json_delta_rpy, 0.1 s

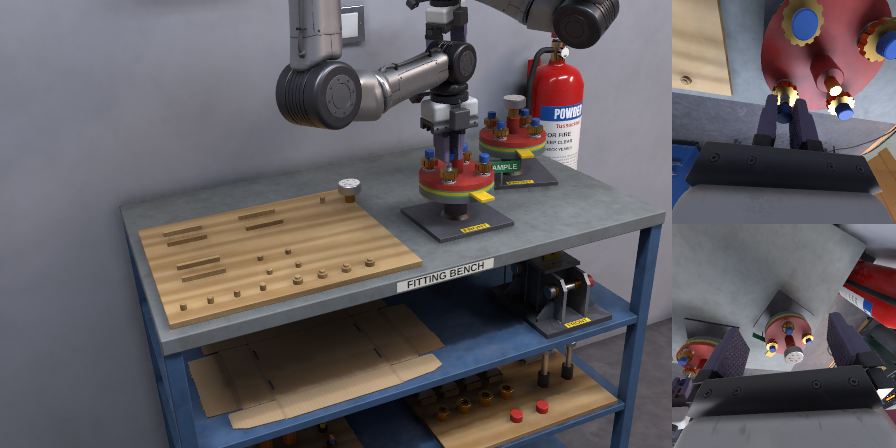R 417 -243 292, 10 -13 -99, 43 -89 16, 94. L 105 -35 166, 0 0 -100, -7 -100 0, 18. Base. Camera -942 685 609, 83 -37 -42, -44 -90 -6

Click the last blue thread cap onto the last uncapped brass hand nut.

{"left": {"position": {"x": 0.2, "y": -0.2, "z": -1.2}, "grip": 0.00}}
